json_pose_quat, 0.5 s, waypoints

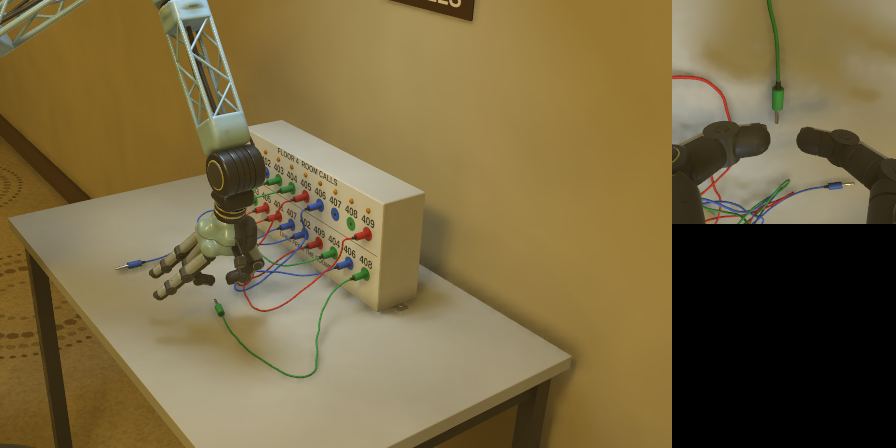R 557 -241 87, -4 28 -96, -99 9 7, 21, tips 0 -23 158, 30 123 159, 0 20 160, -30 122 159. Base. Camera 136 -1589 888, 40 81 -43, 90 -43 3
{"arm": {"position": [0.557, -0.241, 0.087], "rotation": [0.079, -0.663, 0.735, 0.121], "gripper": 0.021, "thumb": [0.000, -0.023, 0.158], "index": [0.030, 0.123, 0.159], "middle": [0.000, 0.020, 0.160], "ring": [-0.030, 0.122, 0.159]}, "base": [0.000, 0.000, 0.000]}

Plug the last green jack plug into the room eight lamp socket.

{"arm": {"position": [0.558, -0.241, 0.002], "rotation": [0.081, -0.662, 0.736, 0.119], "thumb": [0.000, -0.024, 0.159], "index": [0.030, 0.126, 0.156], "ring": [-0.030, 0.126, 0.155]}}
